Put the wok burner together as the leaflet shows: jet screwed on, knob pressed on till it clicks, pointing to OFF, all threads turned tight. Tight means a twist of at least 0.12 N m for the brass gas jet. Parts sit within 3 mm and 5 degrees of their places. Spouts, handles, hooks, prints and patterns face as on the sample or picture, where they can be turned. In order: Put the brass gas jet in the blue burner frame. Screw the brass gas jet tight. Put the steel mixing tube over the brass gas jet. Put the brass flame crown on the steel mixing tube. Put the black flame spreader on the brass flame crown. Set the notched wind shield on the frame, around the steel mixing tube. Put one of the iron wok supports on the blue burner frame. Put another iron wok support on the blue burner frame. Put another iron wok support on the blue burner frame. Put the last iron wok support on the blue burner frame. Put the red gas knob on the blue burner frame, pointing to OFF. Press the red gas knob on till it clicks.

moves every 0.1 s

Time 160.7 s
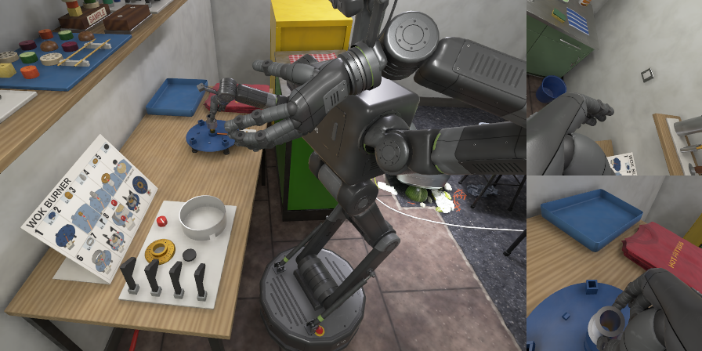C542 R438689558466594494483500599018t515524624i514569625m506545562r490542556l478542551e532671545 L494554353408516536529463589096t515512623i521394624m504394625r487393622l472396602e615562335

hold
hold
hold
hold
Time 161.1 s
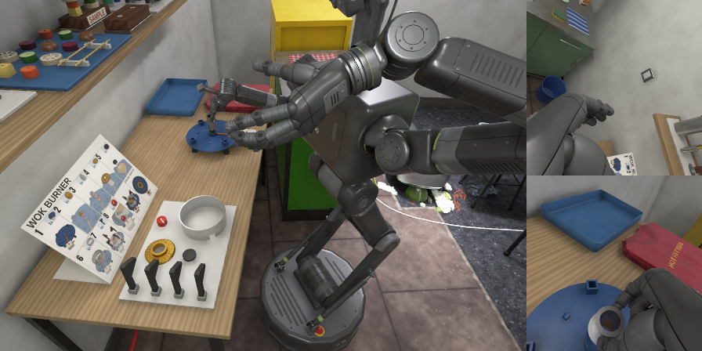C542 R438689557466594494483500599018t515524624i514569625m506545562r490542556l478542551e532671545 L494554353408516536529463589096t515512623i521394624m504394625r487393622l472396602e615562335

R500498498t503535486r500501499
R499498497
hold
hold
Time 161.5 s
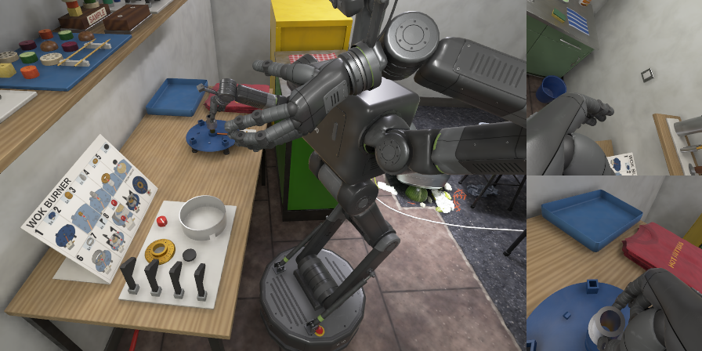C542 R438689557466594494483500599018t514524624i514569625m506545562r490543556l478542551e532671545 L494554353408516536529463589096t515512623i521394624m504394625r487393622l472396602e615562335

R500498499
hold
R500499499
R500501499499500502500
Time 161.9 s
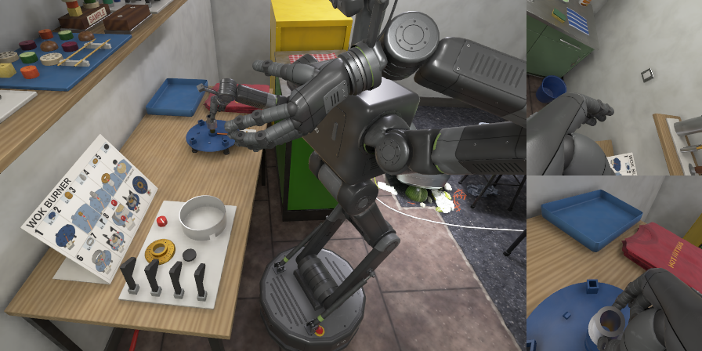C542 R438689557466594494483500599018t514524624i514569625m506545562r490543556l478542551e532671545 L494554353408516536529463589096t515512623i521394624m504394625r487393622l472396602e615562335

R500503500499500503500
R501504500499500503500
R500505500
R500505499500500501500
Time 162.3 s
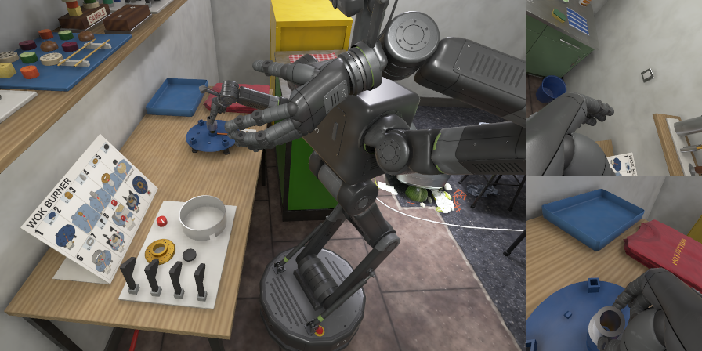C542 R438691557463593493483501599018t514524624i514569625m506545562r490543556l478542551e535673543 L494554353408516536529463589096t515512623i521394624m504394625r487393622l472396602e615562335

R499505499
R500505499
R500505499
R500505499
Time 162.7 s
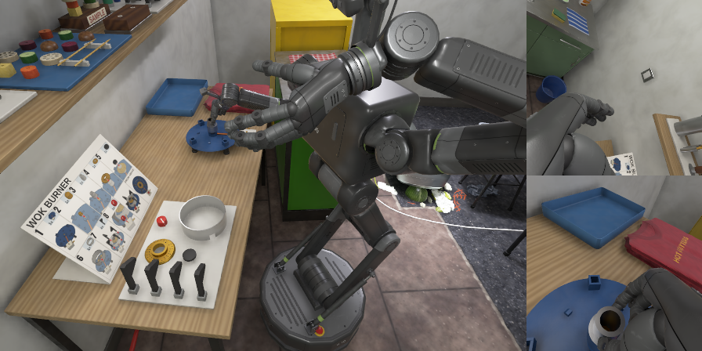C542 R438694557463593493483500599018t514524624i514569625m506545562r490543556l478542551e536673542 L494554353408516536529463589096t515512623i521394624m504394625r487393622l472396602e615562335

R499504499
R499504499
R499504499
R500505499
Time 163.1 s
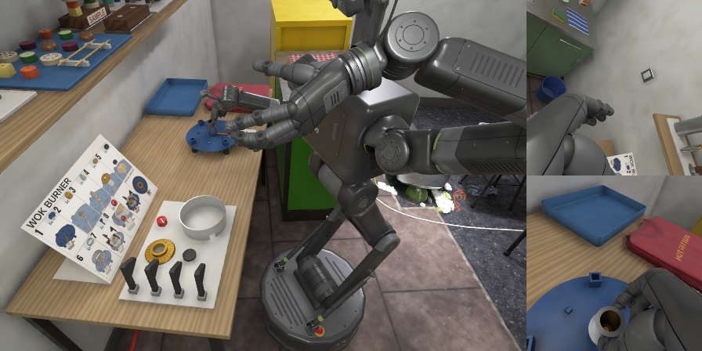C542 R438696557463593493483501599018t514524624i514569625m506545562r490543556l478542551e536674542 L494554353408516536529463589096t515512623i521394624m504394625r487393622l472396602e615561335

R500505499e503499501
hold
R500498499
hold
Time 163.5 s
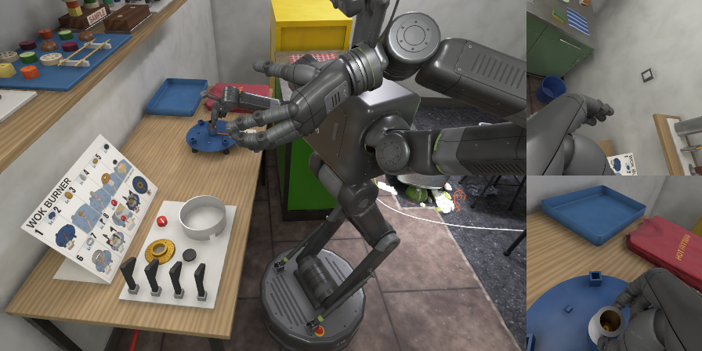C542 R439697557463593493483500599018t514524624i514569625m506545562r490543556l478542551e537674542 L494554353408516536529463589096t515512623i521394624m504394625r487393622l472396602e615562335

hold
hold
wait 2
Rt502525492i504474492
Rt500508499i501492499
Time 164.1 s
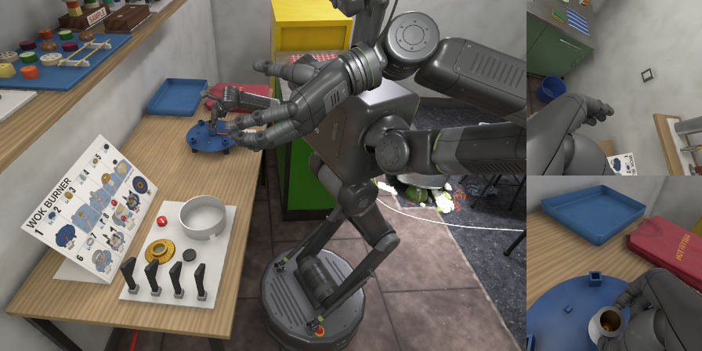C542 R438696557463593493483500599018t514524624i514569625m506545562r490543556l478542551e537674542 L494554353408516536529463589096t515512623i521394624m504394625r487393622l472396602e615562335

Rt500499500i500501500
R499497499t500499500
R499490499t501499500i500502500
R499480499t500498500i500502500
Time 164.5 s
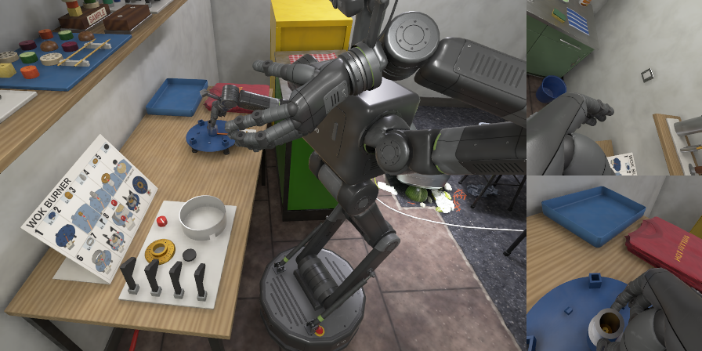C542 R438694557462592493483500599022t514521624i514572626m506545562r490543556l478542551e536673542 L494554353408516536529463589096t515512623i521394624m504394625r487393622l472396602e615562335

R499472495500498500500t501494500i501506500m500499502r500499502l500499501
R497471487500496500500t501489500i501511500m500498507r500499504l500498504
R494480471500493499500t501488500i501512500m500498507r500498507l501497504
R491492454500492499500i500508500m500499507l501499505
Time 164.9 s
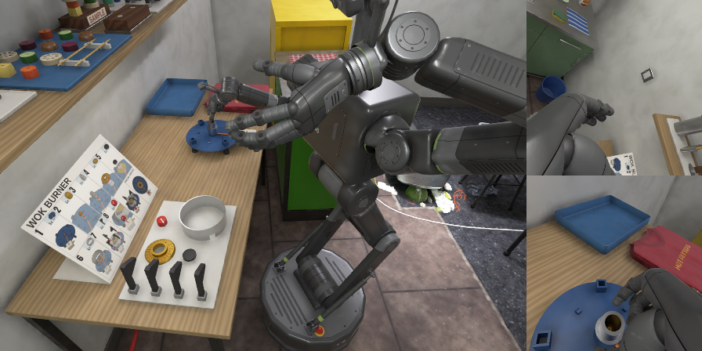C542 R437685550464593491476500597038t515510624i515584626m506543569r490541561l478539555e532672544 L494554353408516536529463589096t515512623i521394624m504394625r487393622l472396602e615561335

R489501443500491500500t500496500m500500505r500500502
R488504440500491500500t500499500m500501504r500500502l500500503e482506491
R488507439500491500500r500500502e479506490
R488507440500491500500l500500502e477507487
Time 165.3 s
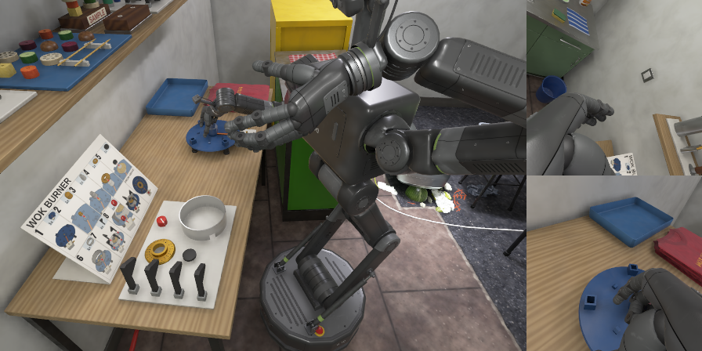C542 R433687526465593487465500594042t515508624i515585626m506544574r490541564l478539558e525675540 L494554353408516536529463589096t515512623i521394624m504394625r487393622l472396602e615561335

R488508439500491500500m500500501r500500502e475510482
R488507440500492500500l501500501e474510478
R488508439499492499500e474510475
R488508439499492499500e475510472
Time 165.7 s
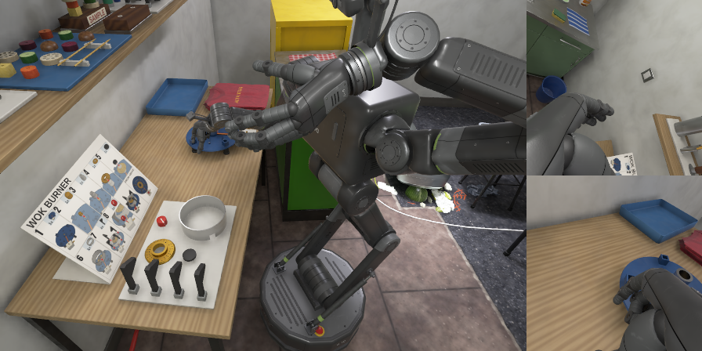C542 R429690502467593483455500589042t515508624i515585626m506544574r490541566l479539559e515679532 L494554353408516536529463589096t515512623i521394624m504394625r487393622l472396602e615561335

R488508440500491500500e476510470
R488508440500491500500e477509468
R488508440500492500500e478508466
R488508439499492500500e479506463
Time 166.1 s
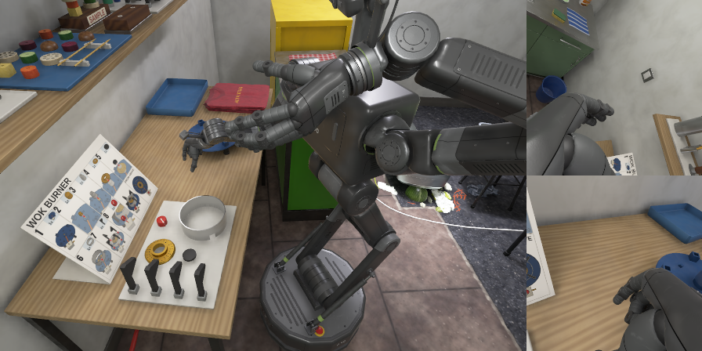C542 R425693478469593480445500584042t515508624i515585626m506544574r490541566l479539559e505682519 L494554353408516536529463589096t515512623i521394624m504394625r487393622l472396602e615562335

R488508440499492500500e481505462
R489507441499492500500e482503463
R489508441500491500500
R489508440500491500500
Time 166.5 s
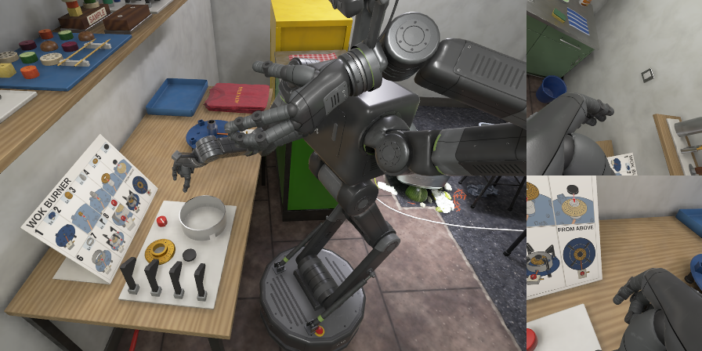C542 R421697454471593477436500577042t515508624i515585626m506544574r490541566l479539559e498684504 L494554353408516536529463588096t515512623i521394624m504394625r487393622l472396602e615562335

R488508440500492500500
R488507440499492500500
R488507441499492500500e485492462
R488507441500491500500e485489462
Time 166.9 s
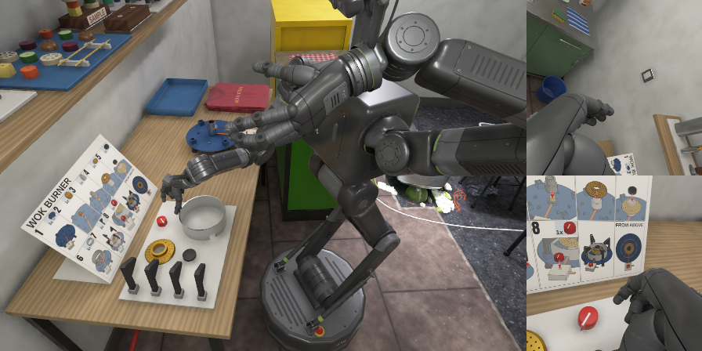C542 R417700430474593474428500570042t515508624i515585626m506544574r490541566l479539559e492682488 L494554352408516536529463588096t515512623i521394624m504394625r487393622l472396602e615562335

R489508441500491500500e486487461
R489508443500491500500e489487462
R490508448499492500500e490486465
R491509456499493500500
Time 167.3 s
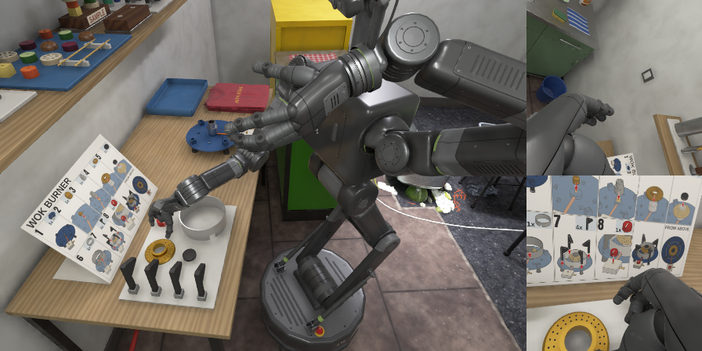C542 R413703408478593471421500561042t515508624i515585626m506544574r490541566l479539559e487676472 L494554352408516536529463588096t515512623i521394624m504394625r487393622l472396602e615562335

R494512470499495500500
R497514484499497500500
R499510494
R499504499
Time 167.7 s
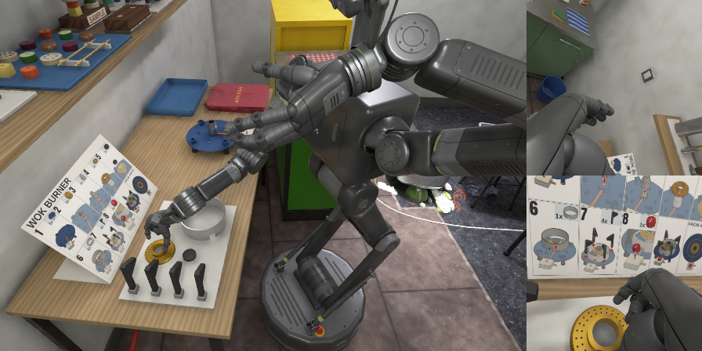C542 R412708401479593470418500558042t515508624i515585626m506544574r490541566l479539559e487674466 L493554352408516536529463588096t515512623i521394624m504394625r487393622l472396602e615561335

R500500501500500500500
hold
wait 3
R500500503
R500500504
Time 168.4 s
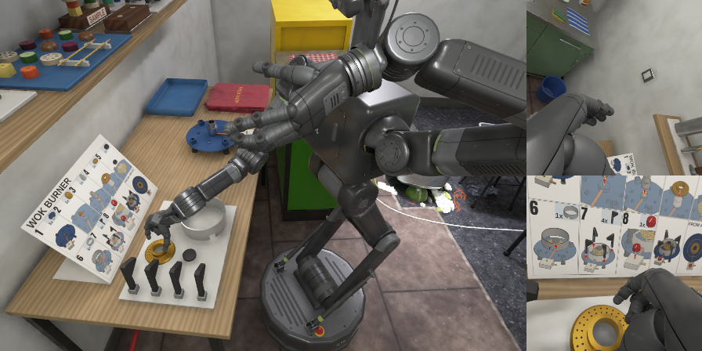C542 R412708401479593470418500558042t515508624i515585626m506544574r490541566l479539559e487674466 L493554352408516536529463588096t515512623i521394624m504394625r487393622l472396602e615561335

hold
hold
hold
R500509500
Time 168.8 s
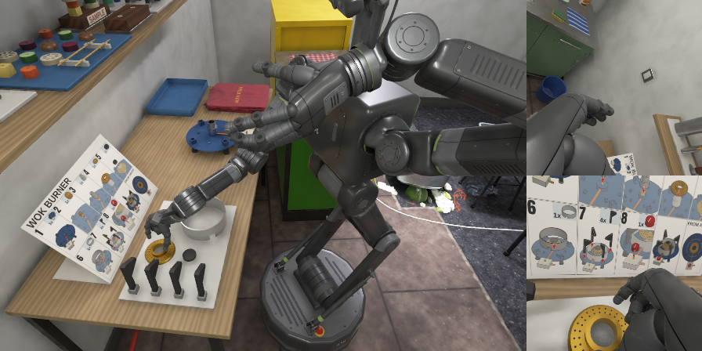C542 R412708402479593470418500558042t515508624i515585626m506544574r490541566l479539559e487674467 L493554352408516536529463588096t515512623i521394624m504394625r487393622l472396602e615561335

R499518500
R500522500
R500518501
R500511501
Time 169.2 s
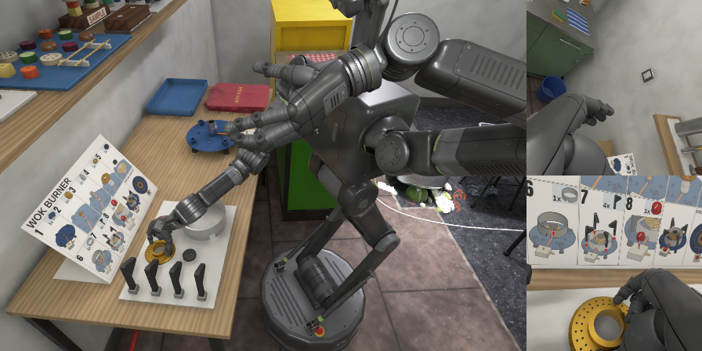C542 R412716401479593470418500558042t515508624i515585626m506544574r490541566l479539559e488675466 L493554352408516536529463588096t515512623i521394624m504394625r487393622l472396602e615561335

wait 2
Rt500502500i500498500
Rt500505500i500496500
Ri500496500
Rt500504500i500496500
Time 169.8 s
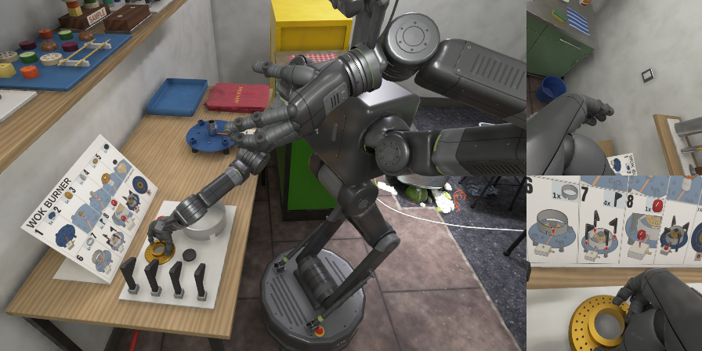C542 R412716401479593470418500558036t515512624i515581626m506544574r490541566l479539559e488675466 L494554352408516536529463588096t515512623i521394624m504394625r487393622l472396602e615561335

Rt500504500i500495500
Ri500495500
Rt500504500i500500499
Rt500505499i501494499
Rt501519497i502480497m500500497r500500498l500500498
Rt502532493i504467492r500500497
R500498501t502536490i504464489m500500497l501500497
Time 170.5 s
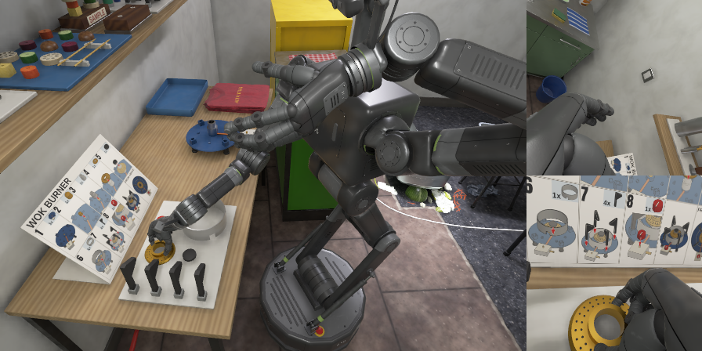C542 R412716401479593470418500558030t515515624i516577625m506544572r490540564l479539558e488675466 L493554352408516536529463588096t515512623i521394624m504394625r487393622l472396602e615561335

R500492501t503538489i504463488m500500497r500500497
R500483501m500500497r500500497l501501498
R499472500499501501500m500500497l500500498
R500465503499502501500m500500497r500500497l500500498
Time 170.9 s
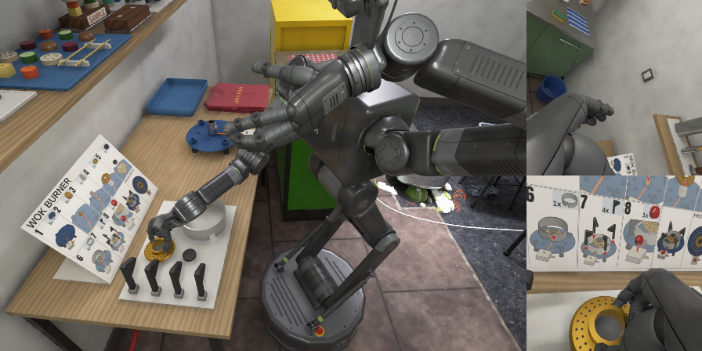C542 R412712401479593470419500558029t515516624i514577625m506544568r490540561l479540555e488675466 L493554352408516536529463588096t515512623i521394624m504394625r487393622l472396602e615561335

R503462517500504500500e495500510
R506465533500505500500m500500497r500501497l500501498e497505521
R508473548500506500500e502511532
R510483555500506500500t503538488m500500497l500501498e507513537
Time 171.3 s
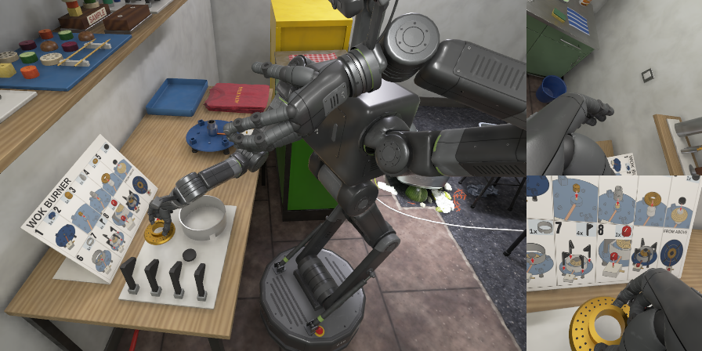C542 R413699412477593471422500563029t515516625i514576625m506544565r490541558l478540553e487676473 L493554352408516537529463588096t515512623i521394624m504394625r487393622l472396602e615561335

R511489559500506500500e509513541
R511491560500505500500m500501498r500501499l500501499
R510492560500505500500
R510492560500505499500
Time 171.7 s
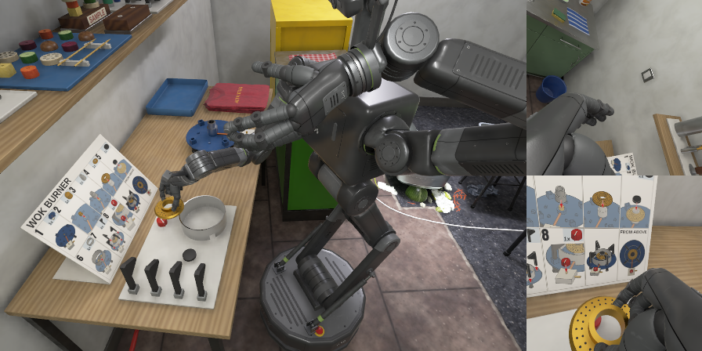C542 R417695435474593472427500568030t515516624i514577625m506545563r490542557l478541551e491681490 L493554353408516537529463588096t515512623i521394624m504394625r487393622l472396602e615562335

R510493560501505499500t502537488r499501499
R510493560501505500500e514502544
R510493559500505500500e515500544
R510492559500505500500e517498544
